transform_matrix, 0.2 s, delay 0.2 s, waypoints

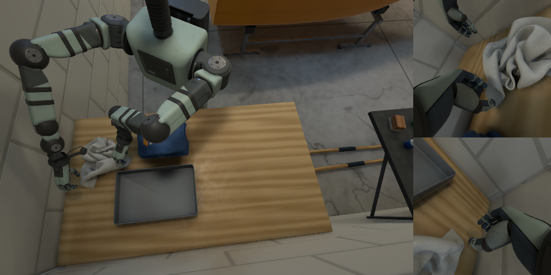R 635 -154 113, 3 1 -100, 93 38 3, 33, tips 13 17 105, 17 62 105, 3 63 105, -10 63 102. L 455 -65 54, 5 -1 -100, -100 2 -5, 29, tips 13 -19 105, 18 -60 106, 3 -60 106, -10 -61 102. Base. Camera 520 371 982, -33 -13 -94, -44 90 3
right matrix: -0.376 0.926 0.032 0.635 0.927 0.375 0.013 -0.154 0.000 0.035 -0.999 0.113; gripper: 0.033; thumb: 0.013 0.017 0.105; index: 0.017 0.062 0.105; middle: 0.003 0.063 0.105; ring: -0.010 0.063 0.102
left matrix: -0.020 -0.999 0.046 0.455 -1.000 0.019 -0.013 -0.065 0.013 -0.046 -0.999 0.054; gripper: 0.029; thumb: 0.013 -0.019 0.105; index: 0.018 -0.060 0.106; middle: 0.003 -0.060 0.106; ring: -0.010 -0.061 0.102
base: 0.000 0.000 0.000

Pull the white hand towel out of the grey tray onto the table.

right matrix: -0.376 0.926 0.032 0.635 0.927 0.375 0.013 -0.155 0.000 0.035 -0.999 0.113; thumb: 0.012 0.017 0.105; index: 0.017 0.063 0.105; middle: 0.003 0.064 0.105
left matrix: 0.098 -0.994 0.050 0.452 -0.995 -0.098 -0.006 -0.067 0.011 -0.049 -0.999 0.052; gripper: 0.034; thumb: 0.013 -0.017 0.104; index: 0.017 -0.062 0.106; middle: 0.003 -0.062 0.106; ring: -0.010 -0.062 0.102
base: 0.001 0.000 0.001
